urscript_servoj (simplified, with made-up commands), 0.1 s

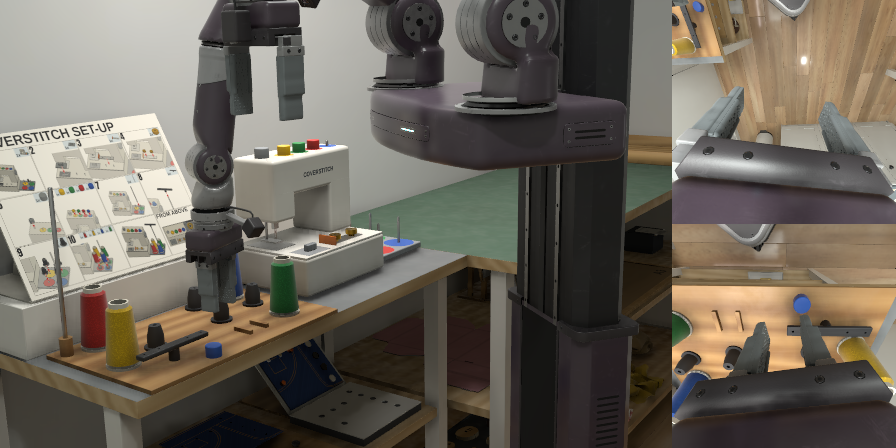R joints -7 44 55 71 -1 11 50, 402 -148 94, -1 0 -100, 67 74 -1, 39. L joints -1 13 -3 126 0 44 25, 374 182 432, 0 0 -100, -40 92 0, 94. Torso joints 940. Base. Camera 582 1254 537, -26 -94 -23, -96 27 -3
right: servoj([-0.1218, 0.7735, 0.9536, 1.2343, -0.0182, 0.1884, 0.8763])
right: rq_move(149)
left: servoj([-0.0235, 0.2319, -0.0483, 2.1911, -0.0032, 0.7664, 0.4336])
left: rq_move(0)
set_torso([0.940])
set_base([0.000, 0.000, 0.0000])

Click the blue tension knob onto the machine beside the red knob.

right: servoj([-0.1719, 0.9171, 0.9002, 1.1133, 0.0113, 0.2114, 0.9139])
left: servoj([-0.0236, 0.2312, -0.0483, 2.1919, -0.0017, 0.7671, 0.4327])
set_base([0.000, 0.000, 0.0003])
